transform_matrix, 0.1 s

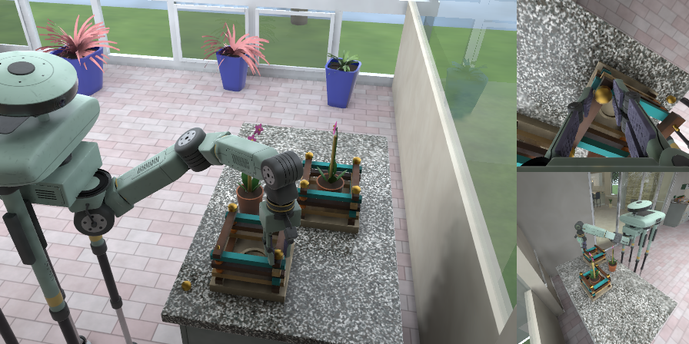R 778 -136 159, 0 0 -100, -90 -44 0, 31. Base. Camera 854 -908 967, -13 80 -59, 99 16 0
matrix: 0.440 -0.898 -0.004 0.778 -0.898 -0.439 -0.003 -0.136 0.001 0.004 -1.000 0.159; gripper: 0.031
base: 0.000 0.000 0.000

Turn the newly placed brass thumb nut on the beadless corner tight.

matrix: 0.799 -0.601 -0.002 0.778 -0.601 -0.799 -0.004 -0.136 0.001 0.004 -1.000 0.159
